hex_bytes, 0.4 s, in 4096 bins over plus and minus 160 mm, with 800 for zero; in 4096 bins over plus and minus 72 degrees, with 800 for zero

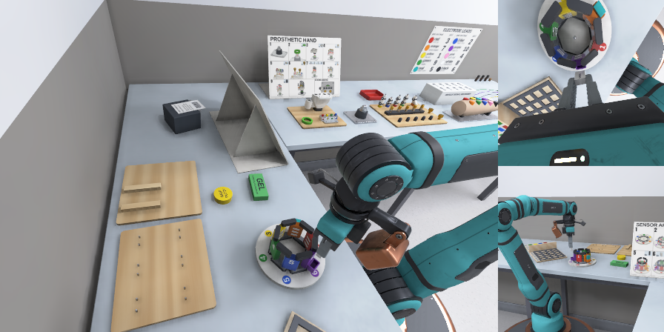R 211 455 288, 0 100 0, 70 0 72, 19. Camera 1353, 7 65 76, 99 -10 0

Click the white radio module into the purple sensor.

8067FD8A8800800800FFF
